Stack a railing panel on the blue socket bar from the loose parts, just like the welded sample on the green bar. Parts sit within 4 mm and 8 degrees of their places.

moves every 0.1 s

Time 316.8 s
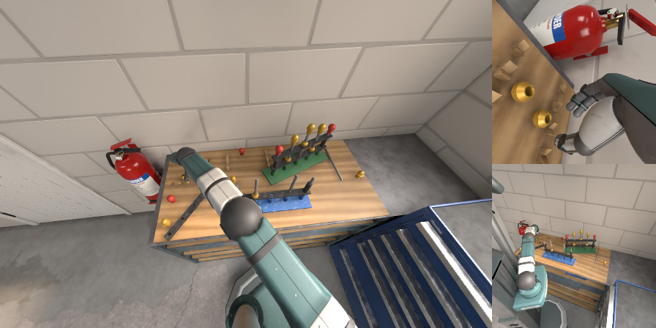C554 R423672373515587547404501529039t515520624i524574625m506574626e499598278 E553554

R494516501
R499510500
hold
hold
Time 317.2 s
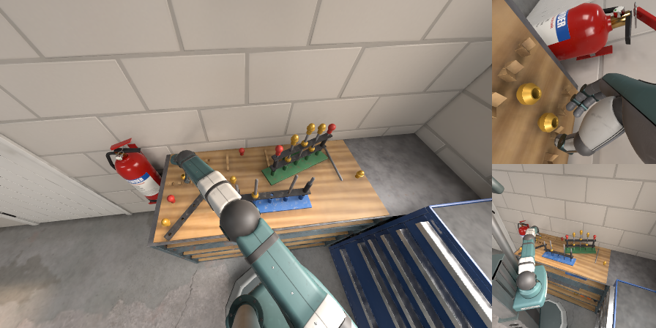C554 R423676373514587548404500529039t515520624i524574625m506574626e498603278 E553554

hold
hold
R500511499
R500521499
R500524499
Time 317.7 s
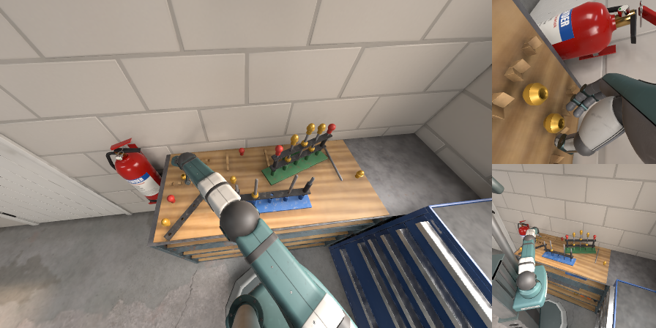C554 R422680373514587548404500529039t515520624i524574625m506574626e497605279 E553554

R500518500501499500500
R501511499
R500503499500500500500
R500500500
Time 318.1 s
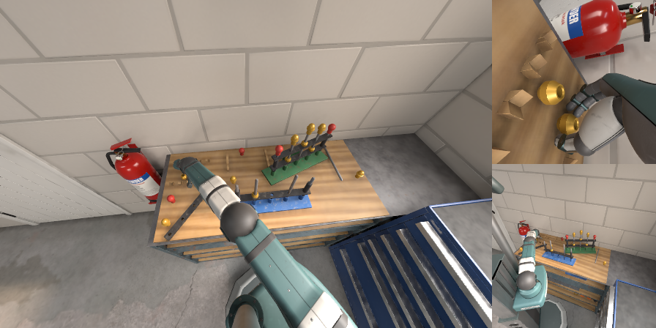C554 R423685373514586549404500528039t515520624i524574625m506574626e497608279 E553554

hold
hold
Rt500505500i500496500m500494500
hold
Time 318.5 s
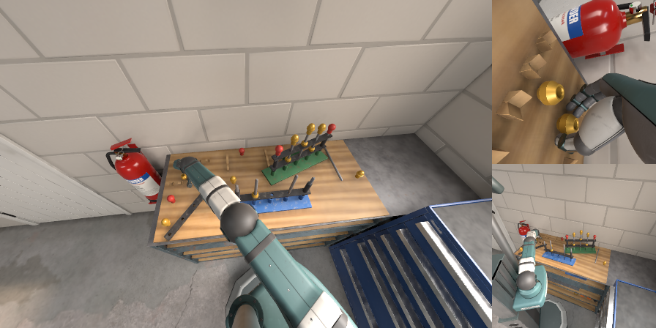C554 R422685373514587548404500528038t515520624i524573625m506573626e497609279 E553554

Ri500496500
Rt500504500i500495500m500494500
Rt500501500m500494500
Rt500499500i500495500m500494500
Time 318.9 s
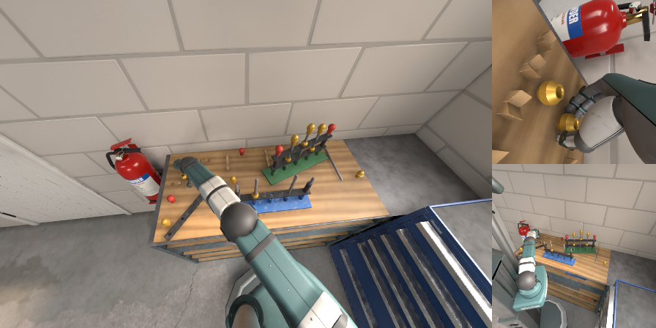C554 R422685373514587548404500528027t515524624i524567625m506565626e497609279 E553554

Rt500498500i500495500m500499499
Ri500495500m500500499
Ri500495500
Rt500502500i500499500m500499500
Rt500507499i499498499m500496499
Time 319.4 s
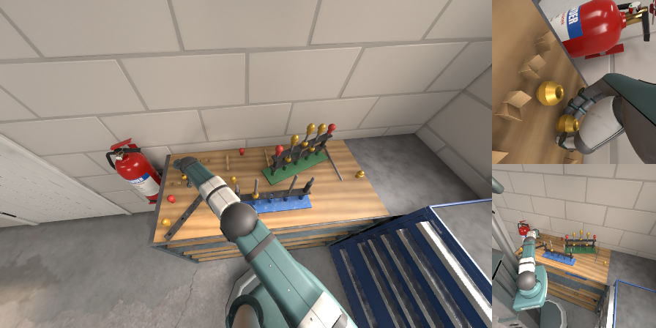C554 R422685373514587548404500528025t515523624i524563626m506564625e497609279 E553554

Rt501512498i499496498m500494498
Rt501514497i499494498m500494498
Rt501509499i499496499m500496499
Rt501509498i499495499m499495499
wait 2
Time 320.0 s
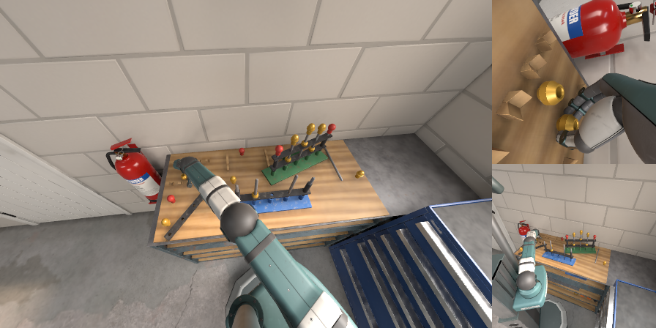C554 R422685373514587548404500528023t515525624i524563625m506563626e497609279 E553554

R500490500
R500480500
R500475500
R500478499
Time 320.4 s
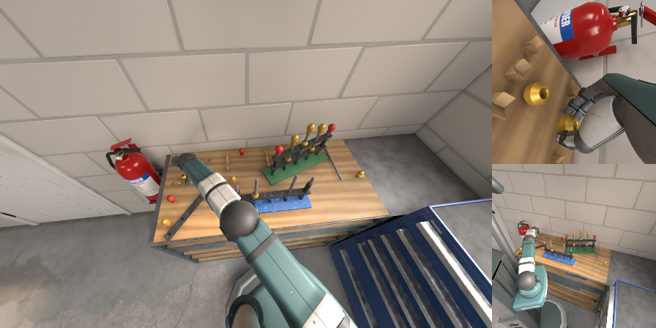C554 R422678373514586548404500528023t516525624i524562625m506563626e497604278 E553554

R500486500t500510498m500495498
Rt500512497i499494498m500494497
Rt500513497m500493497
hold
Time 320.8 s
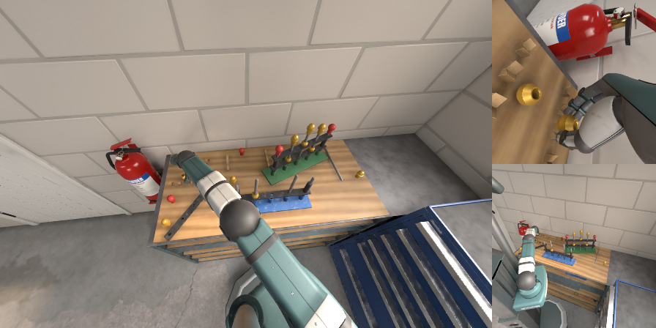C554 R422676373514587548404500528023t515525624i524562625m506563625e498602278 E553554

R502498499
R509495497
R519490494500501500500
R532484489500503500500
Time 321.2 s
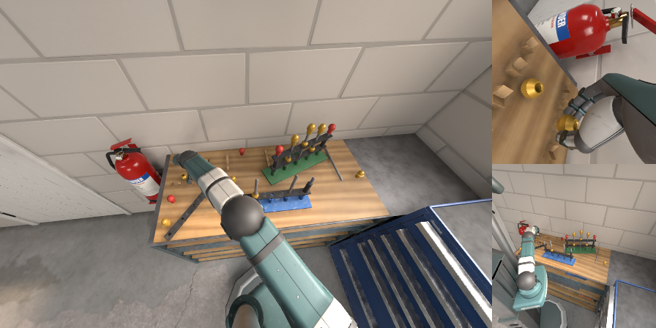C554 R426674372515586548404500529023t515525624i524562625m506563625e499595277 E553554

R542479485499504500500
R548476482499504499500
R549476483499504499500
R550476483499505500500
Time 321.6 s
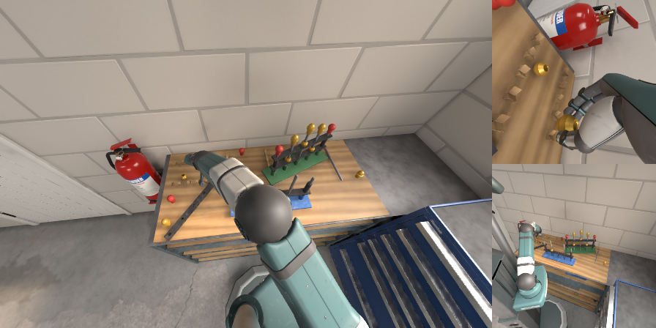C554 R447664364518586547406500535023t515525624i524562625m506563625e509572272 E553554

R550476483499505500500
R550476483499505499500
R550476484499505499500
R550476484499506499500t499513497
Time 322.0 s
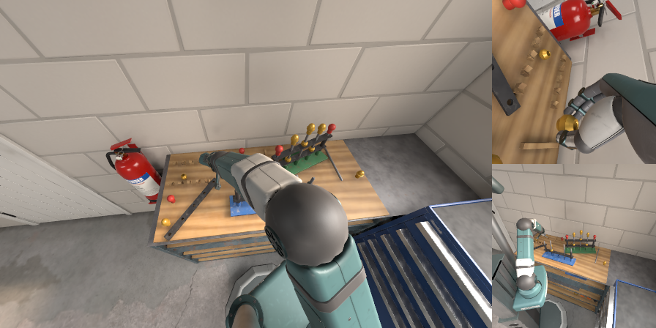C554 R465655358521586546409500541023t515525624i524562625m506563625e520556264 E553554

R551476484499506500500
R551476484499507500500
R550476484499507499500
R550475484499507499500
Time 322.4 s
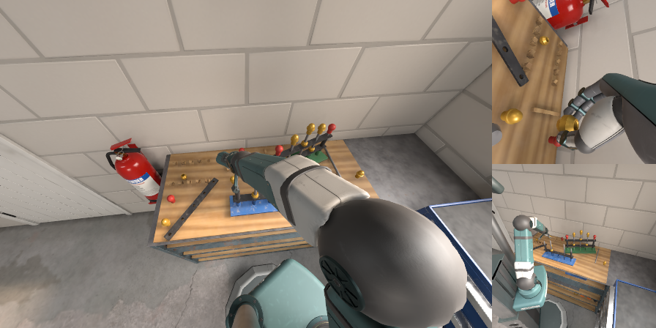C554 R488644350525587543414501550023t514525624i524562625m506563625e531544254 E553554

R551475484500507499500
R551476484500508499500
R551477484499509500500
R551477484499509500500
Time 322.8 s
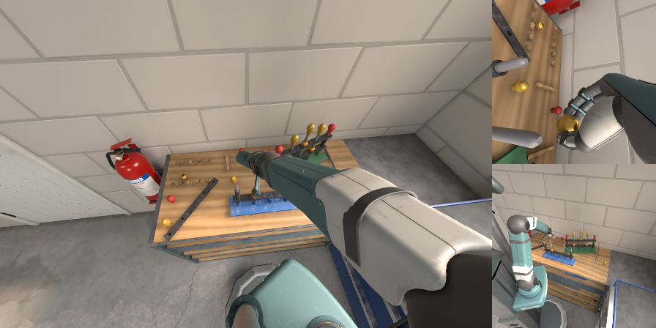C554 R506635343529587540419500559023t514525624i524562625m506563625e541537240 E553554

R551476483499509499500
R552477483499510499500
R552478483500510500500
R552481483500511500500
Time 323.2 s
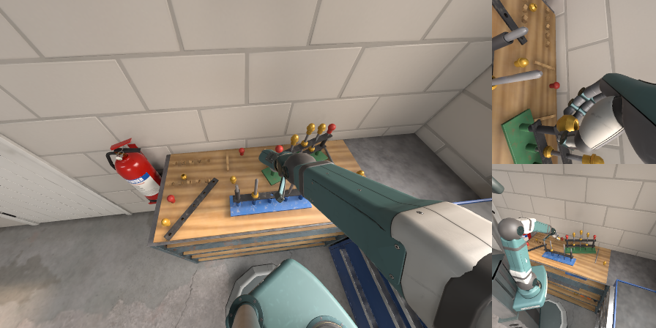C554 R529625335535587535429500570023t514525624i524562625m506563625e549533226 E553554

R551483482499511500500
R544489484499510500500
R534495488500508500500
R522503493500505500500
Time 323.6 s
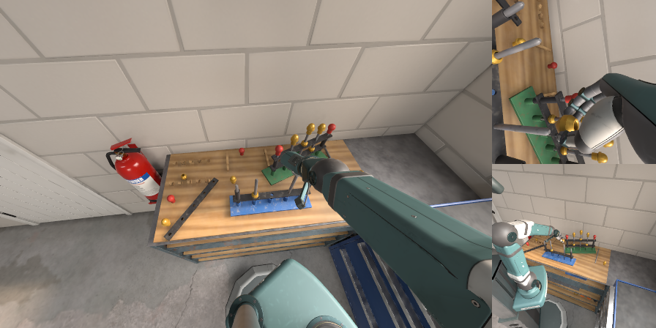C554 R544622328538587530439500579023t514525624i524562625m506563625e551532215 E553554

R512508497500503500500
R506507500
hold
hold
Ri500496499
